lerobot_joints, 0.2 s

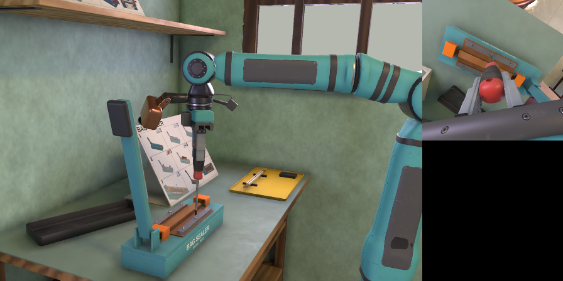R joints -30 -12 102 0 90 -24, 465 236 1052, 0 0 -100, -81 58 1, 31. Camera -184 1004 1305, 61 -77 -21, -78 -63 3
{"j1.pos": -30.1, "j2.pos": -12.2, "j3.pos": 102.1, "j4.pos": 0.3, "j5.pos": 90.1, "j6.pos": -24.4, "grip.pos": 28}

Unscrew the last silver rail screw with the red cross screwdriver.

{"j1.pos": -30.4, "j2.pos": -12.4, "j3.pos": 102.2, "j4.pos": 0.0, "j5.pos": 89.6, "j6.pos": 9.4, "grip.pos": 20}
